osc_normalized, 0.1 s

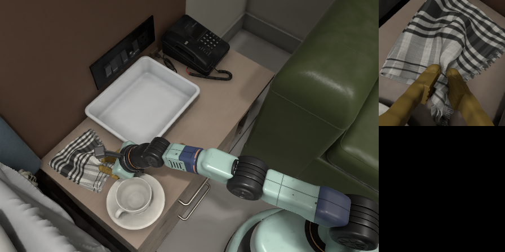R 444 422 20, 40 55 -73, 80 -60 0, 5. Camera 64 370 811, 45 -23 -86, -39 -92 4

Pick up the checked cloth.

[-0.008, -0.010, 0.063, -0.005, 0.009, 0.013, 1.00]
